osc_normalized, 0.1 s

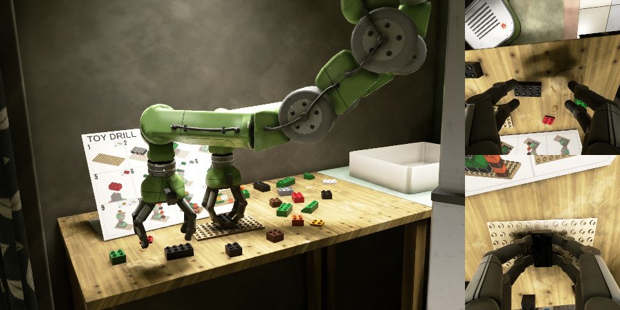R 469 64 31, 1 -1 -100, -51 -86 0, 25, tips 18 -20 146, 18 21 146, -18 21 146, -18 -20 146. L 450 299 68, 11 -7 -99, 52 85 0, 80, tips 18 48 147, 18 -47 146, -18 -47 146, -18 48 146. Base. Camera -233 901 427, 61 -77 -20, -79 -62 -4

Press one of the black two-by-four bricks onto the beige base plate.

[0.000, -0.001, -0.008, 0.000, 0.000, 0.000, 0.84, 0.000, 0.000, 0.000, 0.000, 0.000, 0.000, 0.000, 0.000, 0.000, 0.000, 0.000, 0.000, 0.000, 0.000, 0.000, 0.000, 0.000, 0.000, -0.27, 0.000, 0.000, 0.000, 0.000, 0.000, 0.000, 0.000, 0.000, 0.000, 0.000, 0.000, 0.000, 0.000, 0.000, 0.000]
